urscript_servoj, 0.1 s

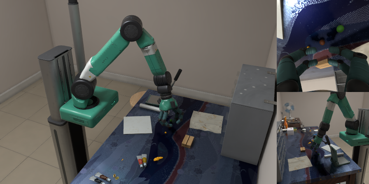R joints -23 35 123 -66 22 29, 513 104 33, 34 -22 -92, 54 84 0, 28, tips 18 -22 131, 18 22 131, -18 22 131, -18 -22 131. Torso joints 687. Camera 821 -975 915, -36 77 -52, 91 42 -1
servoj([-0.4095, 0.6032, 2.1437, -1.1574, 0.3778, 0.5026])
rq_move(199)
set_thumb([0.018, -0.022, 0.131])
set_index([0.018, 0.022, 0.131])
set_middle([-0.018, 0.022, 0.131])
set_ring([-0.018, -0.022, 0.131])
set_torso([0.687])

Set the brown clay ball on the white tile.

servoj([-0.4100, 0.6529, 2.1528, -1.3024, 0.3579, 0.6583])
